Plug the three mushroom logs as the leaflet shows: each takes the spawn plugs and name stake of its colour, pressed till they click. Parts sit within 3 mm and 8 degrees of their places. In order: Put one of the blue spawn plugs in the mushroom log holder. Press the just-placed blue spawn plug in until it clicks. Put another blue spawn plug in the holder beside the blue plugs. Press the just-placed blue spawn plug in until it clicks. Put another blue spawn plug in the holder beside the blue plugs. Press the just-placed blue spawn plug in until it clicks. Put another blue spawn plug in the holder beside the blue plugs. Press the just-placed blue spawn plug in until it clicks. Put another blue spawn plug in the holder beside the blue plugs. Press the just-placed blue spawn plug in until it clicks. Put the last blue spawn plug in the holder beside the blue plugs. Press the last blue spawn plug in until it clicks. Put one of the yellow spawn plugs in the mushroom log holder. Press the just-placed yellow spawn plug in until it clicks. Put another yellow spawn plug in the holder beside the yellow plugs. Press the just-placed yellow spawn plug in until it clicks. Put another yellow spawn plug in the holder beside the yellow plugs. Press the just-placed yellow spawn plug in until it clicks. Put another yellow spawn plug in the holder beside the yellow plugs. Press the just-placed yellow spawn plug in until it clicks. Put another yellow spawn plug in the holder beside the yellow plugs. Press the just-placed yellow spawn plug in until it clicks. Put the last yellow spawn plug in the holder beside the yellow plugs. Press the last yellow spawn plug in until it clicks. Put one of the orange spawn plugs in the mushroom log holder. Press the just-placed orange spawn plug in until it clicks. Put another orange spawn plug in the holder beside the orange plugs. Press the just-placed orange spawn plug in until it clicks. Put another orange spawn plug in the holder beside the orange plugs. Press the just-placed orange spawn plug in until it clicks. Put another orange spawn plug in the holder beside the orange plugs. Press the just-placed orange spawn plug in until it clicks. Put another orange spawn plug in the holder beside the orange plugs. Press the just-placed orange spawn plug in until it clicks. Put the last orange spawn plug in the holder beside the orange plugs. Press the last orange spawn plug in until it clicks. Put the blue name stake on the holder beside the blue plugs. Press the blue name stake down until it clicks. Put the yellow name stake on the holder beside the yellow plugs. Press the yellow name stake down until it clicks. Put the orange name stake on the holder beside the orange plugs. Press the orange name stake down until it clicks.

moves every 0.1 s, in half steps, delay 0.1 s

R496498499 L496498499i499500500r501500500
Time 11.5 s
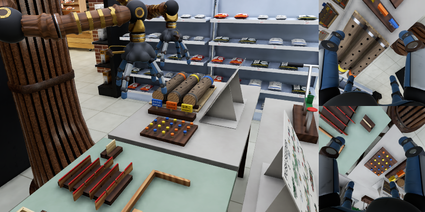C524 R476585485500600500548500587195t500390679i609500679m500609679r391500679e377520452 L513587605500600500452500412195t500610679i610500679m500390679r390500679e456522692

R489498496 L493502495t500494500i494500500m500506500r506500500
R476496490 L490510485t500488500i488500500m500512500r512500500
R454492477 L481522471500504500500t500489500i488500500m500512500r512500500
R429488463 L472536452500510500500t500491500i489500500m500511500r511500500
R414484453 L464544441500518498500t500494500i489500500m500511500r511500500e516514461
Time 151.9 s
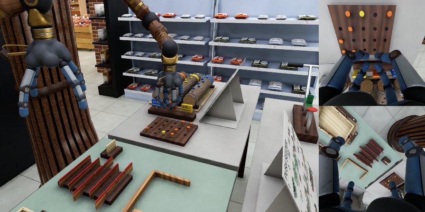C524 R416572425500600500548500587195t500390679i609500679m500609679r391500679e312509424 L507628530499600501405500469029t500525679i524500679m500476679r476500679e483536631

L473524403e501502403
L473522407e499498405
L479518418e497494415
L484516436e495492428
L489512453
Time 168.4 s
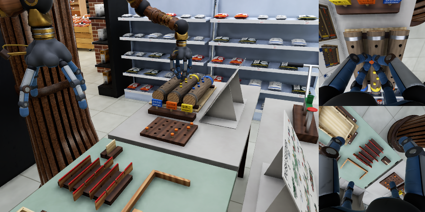C524 R416572425500600500548500588195t500390679i609500679m500609679r391500679e312509424 L528612604501600500405500469010t500514679i514500679m500484679r485500679e468519688

L507496606e461472551
L507500606e463472546
L505500607e462472544
L507502606e464474538
L505506607e465476534
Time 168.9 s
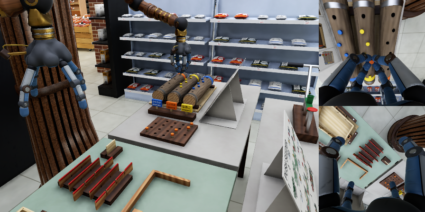C524 R416572425500600500548500587195t500390679i609500679m500609679r391500679e312509424 L530611633500600500405500469010t500514679i514500679m500484679r485500679e456511702

L505510607e468478529
L504514605e470482525
L505518598e475488518
L504522587e491478518
L501526569e508470515
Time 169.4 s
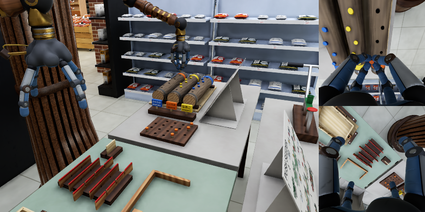C524 R416572425500600500548500587195t500390679i609500679m500609679r391500679e313509424 L531615664500600500405500469010t500514679i514500679m500484679r485500679e446504711

L502528548e509482507
L500526524e506500497
L498518511
L496508503
hold
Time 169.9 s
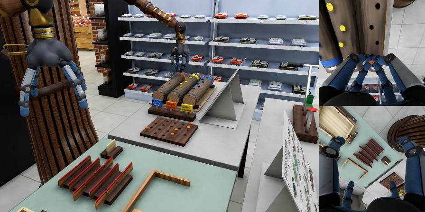C524 R417572425500600500548500588195t500390679i609500679m500609679r391500679e313509424 L532622673500600500405500469010t500514679i514500679m500484679r485500679e448502711

hold
hold
hold
L498506498
L498516498i489500494m500513493r511501494
L498518498
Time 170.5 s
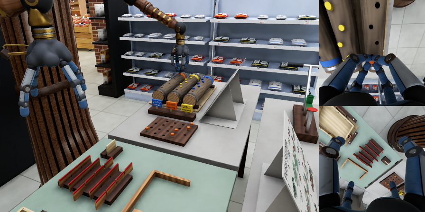C524 R417572425500600500548500588195t500390679i609500679m500609679r391500679e313509424 L531623673500600500405500469010t500514679i514500679m500484679r485500679e448504710

L498516500
L498514500
L498510500
L498506500
L498504500
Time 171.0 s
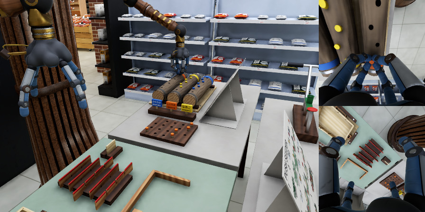C524 R416572425500600500548500588195t500390679i609500679m500609679r391500679e313509424 L531627673500600500405500469010t500514679i514500679m500484679r485500679e448505709

hold
hold
L498498500t500494497i492500496m500509495r509500496
L498494500t500498499i497500499m500503499r503500499
L498492500t500501500i501500500m500499500r499500500
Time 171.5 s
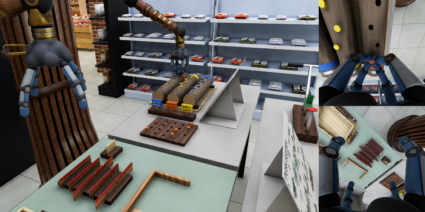C524 R417572425500600500548500587195t500390679i609500679m500609679r391500679e313509424 L531627673500600500405500469010t500514679i515500679m500484679r484500679e448506709

L498486500t500501500m500499500
L498480500t500502499i502500499m500498499r498500499
L498478500t500497498i496500498m500504498r504500498
L498482500t500492496i489500495m500510495r511500495
L498486500t500488494i483500491m500516491r517500491
